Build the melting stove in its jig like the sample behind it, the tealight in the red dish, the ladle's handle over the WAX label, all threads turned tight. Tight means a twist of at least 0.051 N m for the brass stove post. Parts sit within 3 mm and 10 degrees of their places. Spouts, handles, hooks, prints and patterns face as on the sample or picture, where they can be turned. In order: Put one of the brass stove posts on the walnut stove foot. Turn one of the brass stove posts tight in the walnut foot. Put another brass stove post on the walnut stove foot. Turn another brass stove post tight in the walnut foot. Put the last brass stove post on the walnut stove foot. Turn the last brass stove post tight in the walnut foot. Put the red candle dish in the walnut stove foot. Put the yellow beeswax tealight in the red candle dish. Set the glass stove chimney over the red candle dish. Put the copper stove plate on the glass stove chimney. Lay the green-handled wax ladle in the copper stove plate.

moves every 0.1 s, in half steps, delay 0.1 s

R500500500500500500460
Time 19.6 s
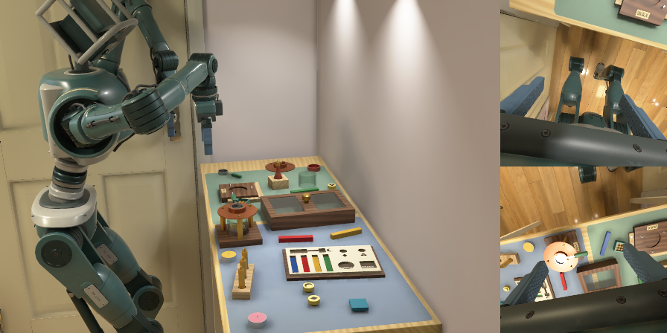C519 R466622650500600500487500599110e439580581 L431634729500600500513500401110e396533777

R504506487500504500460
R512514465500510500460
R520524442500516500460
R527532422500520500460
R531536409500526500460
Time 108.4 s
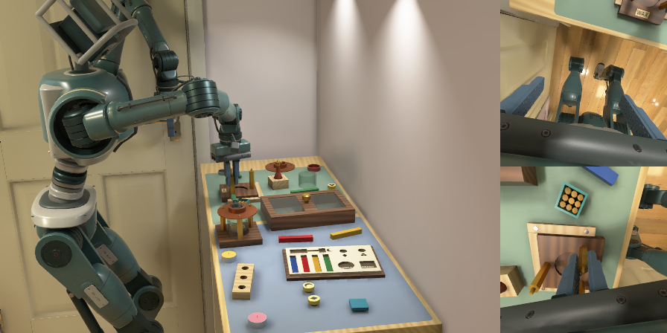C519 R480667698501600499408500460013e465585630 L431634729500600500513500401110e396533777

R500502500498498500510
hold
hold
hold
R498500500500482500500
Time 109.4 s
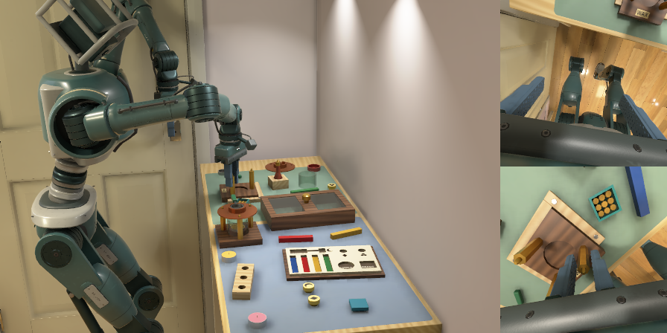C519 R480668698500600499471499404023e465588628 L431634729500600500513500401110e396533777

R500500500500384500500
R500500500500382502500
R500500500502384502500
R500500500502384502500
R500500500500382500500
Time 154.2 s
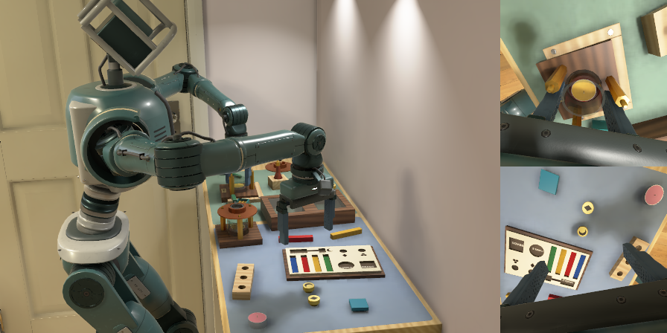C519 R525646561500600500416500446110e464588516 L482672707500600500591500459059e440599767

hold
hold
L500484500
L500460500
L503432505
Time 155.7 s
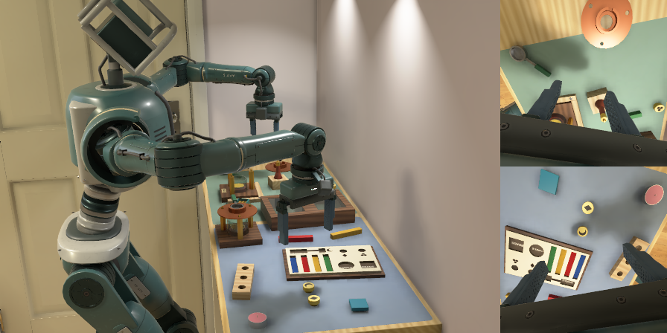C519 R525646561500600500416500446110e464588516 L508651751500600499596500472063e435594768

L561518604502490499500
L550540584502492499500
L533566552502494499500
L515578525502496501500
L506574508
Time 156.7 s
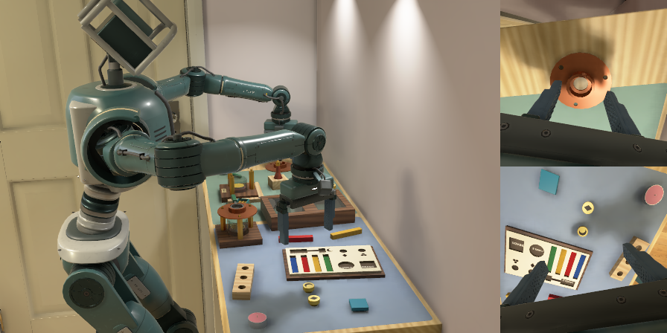C519 R525646561500600500416500446110e464588516 L519673769500600500598500478063e446602764

hold
hold
L496516499
L492532498502500499500
L492534498
L496526499
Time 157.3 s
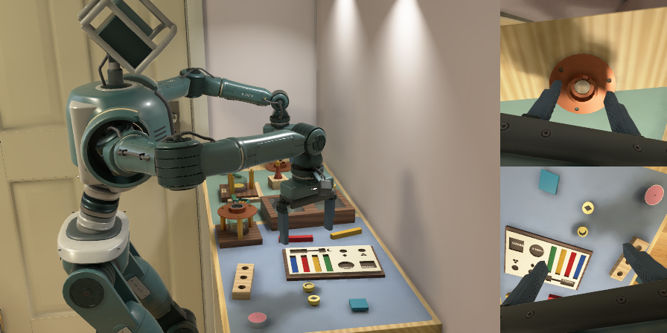C519 R525646561500600500416500446110e464588516 L518678769500600501598500478063e445604764

L501514498
L501506498
hold
L500500500500500500495
hold
hold
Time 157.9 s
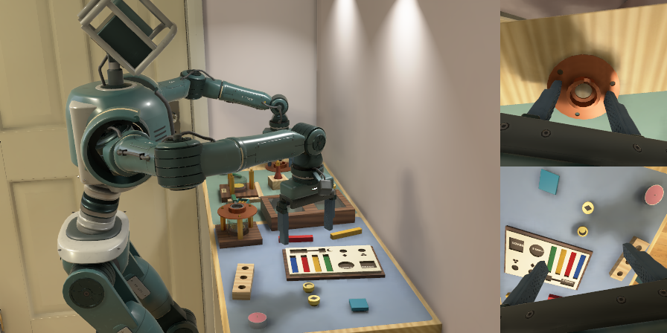C519 R525646561500600500416500446110e464588516 L518680769500600501598500478059e446604764

L500500500500500500495
hold
L500500500500500500495
hold
L500500500500500500495
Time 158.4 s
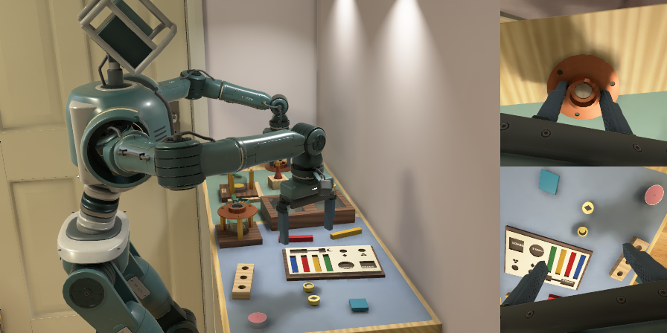C519 R525646561500600500416500446110e464588516 L518680769500600501598500478048e446604764

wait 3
L500500500500500500495
hold
hold
L500476500e497484503
L500448500
L500422500
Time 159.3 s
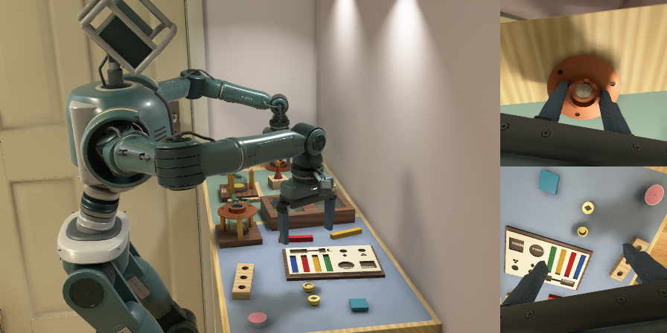C519 R525646561500600500416500446110e464588516 L518675769500600501598500478046e445602764

L498406499500498500500
L493398489500480500500
L485404475499460502500
L472434448499444502500
L458464425500434500500
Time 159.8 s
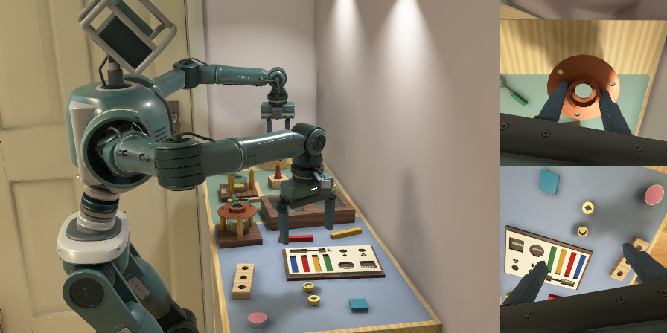C519 R525646561500600500416500446110e464588516 L516652765500600501600500498046e440594766

L449486414500430500500e462494514
L447496411498430499500e470492510
L448502409498428501500
L448502409498428501500
L448500409498430499500
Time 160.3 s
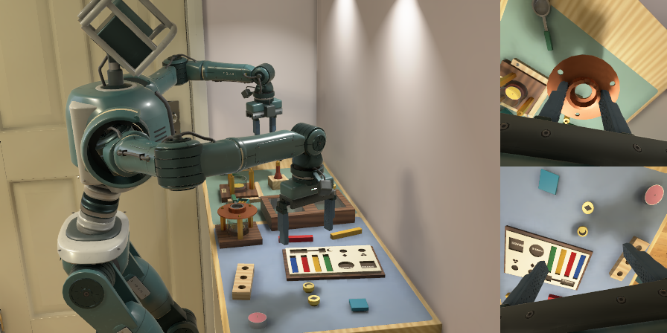C519 R525646561500600500416500446110e464588516 L502649741499600501580500560046e432593769

L448502409500430500500
L450502410499428502500
L451502412498430501500
L455504420498438499500
L461508430500444500500e521488492
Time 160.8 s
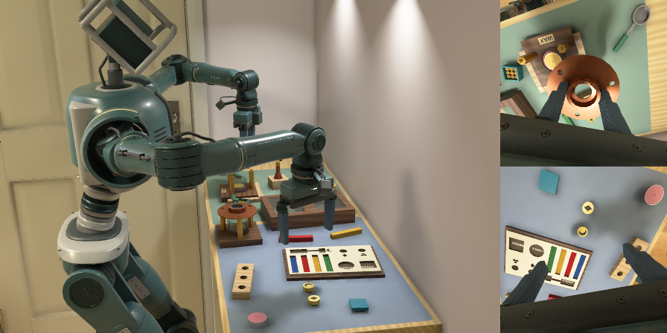C519 R525646561500600500416500446110e464588516 L487650716499600501523500597046e434593768

L470518447499454502500e521490492
L481528465499462502500
L491528483498472499500
L496524493498482499500
L500512500500490500500
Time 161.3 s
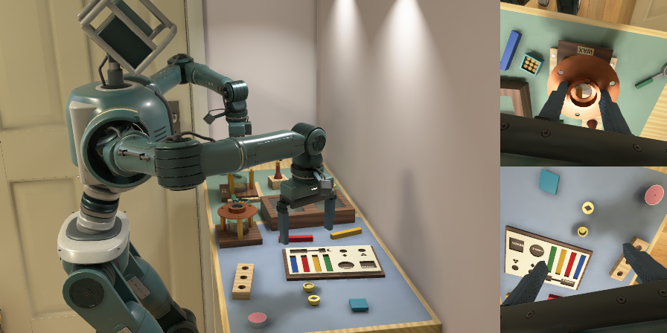C519 R525646561500600500416500446110e464588516 L482655707499600500493500600046e438593767

L502504501
hold
hold
hold
L498502499
L499506498
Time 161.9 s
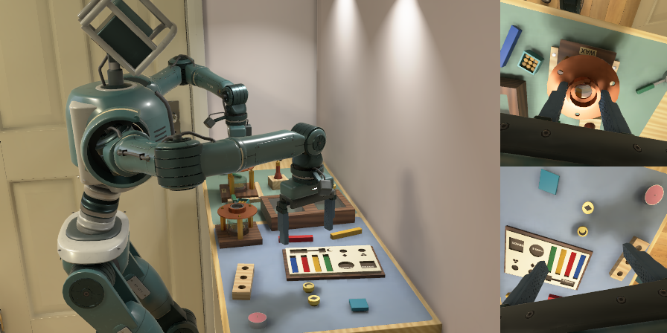C519 R525646561500600500416500446110e464588516 L482657707499600500490500600046e438593767

L499510498
L501510498
L500508500
L500508500
L500508500
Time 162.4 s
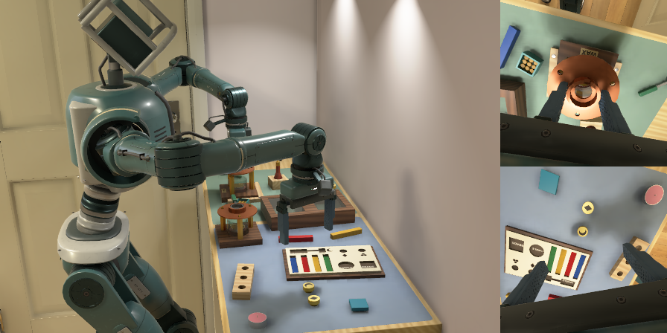C519 R525646561500600500416500446110e464588516 L482659707499600500490500600046e439594767

L500508500
L500508500
L500508500
hold
L500500500
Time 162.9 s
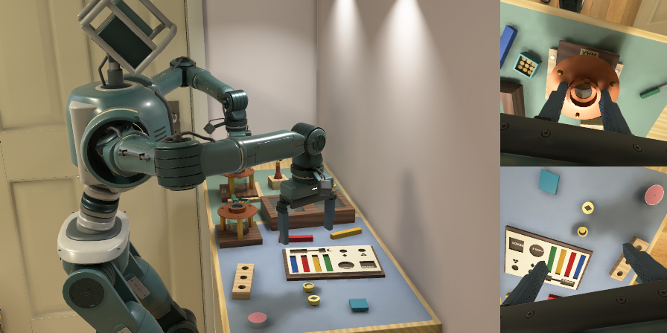C519 R525646561500600500416500446110e464588516 L482661707499600500490500600046e439594767

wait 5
L500500500500500500511
hold
hold
hold
L500498500500498500500
